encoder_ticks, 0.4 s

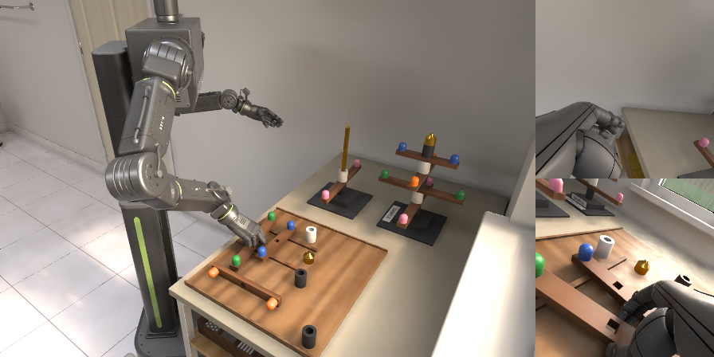R joints -19 62 -51 119 -29 -53 122, 265 -263 29, 12 23 -97, 89 -46 0, 24, tips 13 23 104, 19 60 105, 6 59 104, -8 34 54, -18 33 49. L joints -40 14 13 134 21 -36 76, 369 259 201, 61 -61 -51, -63 -76 15, 81, tips 13 10 103, 18 -89 104, 3 -90 105, -11 -90 102, -24 -88 86. Torso joints 877. Base. Camera 257 -1151 742, 5 87 -49, 100 -6 -1
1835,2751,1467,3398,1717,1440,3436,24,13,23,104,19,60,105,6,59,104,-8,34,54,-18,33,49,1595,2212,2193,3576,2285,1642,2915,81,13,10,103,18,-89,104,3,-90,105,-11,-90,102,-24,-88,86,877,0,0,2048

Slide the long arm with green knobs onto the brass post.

1893,2785,1479,3500,1832,1393,3328,8,13,33,101,19,56,104,5,52,102,-8,34,51,-17,33,47,1595,2212,2193,3576,2285,1642,2915,81,13,10,103,18,-89,104,3,-90,105,-11,-90,102,-24,-88,86,877,0,0,2048
